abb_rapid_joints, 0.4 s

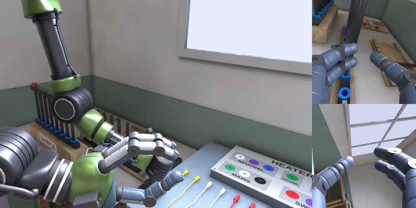R joints 0 -48 141 0 -28 1, 405 -222 422, 97 0 25, -25 0 97, 30, tips 0 -24 146, 12 23 147, -12 23 147. L joints -16 5 59 -84 -100 -139, 362 343 154, -56 81 -17, 79 58 18, 17, tips 0 18 145, 12 -17 146, -12 -17 146. Torso joints 751. Base. Camera 357 -504 619, 8 94 -34, 100 -8 3
T_ROB_R: MoveAbsJ [-0.1,-48.1,141.0,-0.4,-28.2,0.5], vmax, fine, tool0;
T_ROB_R: g_MoveTo 30.0;
T_ROB_R: Set_thumb [0.0,-24.2,145.7];
T_ROB_R: Set_index [11.5,22.9,146.7];
T_ROB_R: Set_middle [-11.5,22.9,146.7];
T_ROB_L: MoveAbsJ [-15.9,5.3,58.7,-84.1,-99.7,-139.2], vmax, fine, tool0;
T_ROB_L: g_MoveTo 17.3;
T_ROB_L: Set_thumb [0.0,17.7,145.1];
T_ROB_L: Set_index [11.5,-16.9,146.2];
T_ROB_L: Set_middle [-11.5,-16.6,146.4];
Set_torso [751.3];
Set_base [0.0,0.0,0.0];

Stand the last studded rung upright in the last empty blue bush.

T_ROB_R: MoveAbsJ [-0.1,-48.1,141.0,-0.6,-28.1,0.6], vmax, fine, tool0;
T_ROB_R: Set_thumb [0.0,-24.5,145.8];
T_ROB_R: Set_index [11.5,23.2,146.8];
T_ROB_R: Set_middle [-11.5,23.2,146.8];
T_ROB_L: MoveAbsJ [-7.3,12.4,55.8,-81.5,-102.0,-128.0], vmax, fine, tool0;
T_ROB_L: g_MoveTo 18.6;
T_ROB_L: Set_thumb [0.0,18.0,145.2];
T_ROB_L: Set_index [11.5,-16.6,146.1];
T_ROB_L: Set_middle [-11.5,-16.9,146.5];
